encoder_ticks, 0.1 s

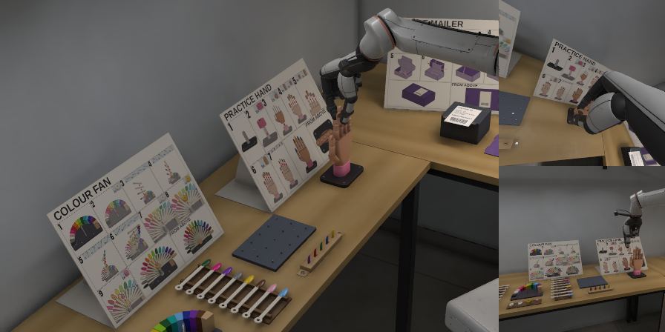R joints -21 -2 91 -28 65 1, 600 192 276, 0 0 -100, 99 10 0, 2, tips 22 50 176, 22 83 178, 9 64 90, -14 61 80, -31 59 72. Torso joints 309. Base. Camera -857 1221 1200, 76 -40 -51, -49 -87 -6
1811,2028,3084,1726,2785,2057,2,22,50,176,22,83,178,9,64,90,-14,61,80,-31,59,72,309,0,0,2048

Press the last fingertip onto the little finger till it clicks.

1890,2067,2992,1819,2825,1859,0,23,63,172,24,70,174,9,64,89,-15,61,79,-31,60,72,309,0,0,2048
